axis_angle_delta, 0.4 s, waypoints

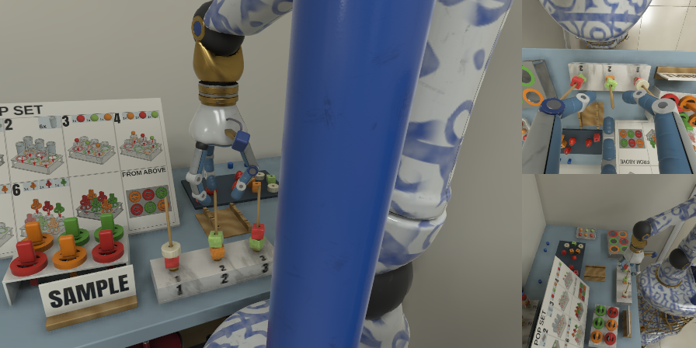R 327 74 176, 1 0 -100, 49 87 0, 45, tips 0 -30 147, 27 15 147, -27 15 147. Base. Camera -178 248 438, 82 -41 -40, -43 -90 5

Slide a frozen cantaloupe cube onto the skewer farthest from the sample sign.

position: 3.3 -2.5 3.4; rotation: -0.06 0.07 1.00 6.7; gripper: 3.2; thumb: 0.0 0.4 -0.1; index: -0.4 -0.2 -0.1; middle: 0.4 -0.2 -0.1
base: 0.0 0.0 0.0
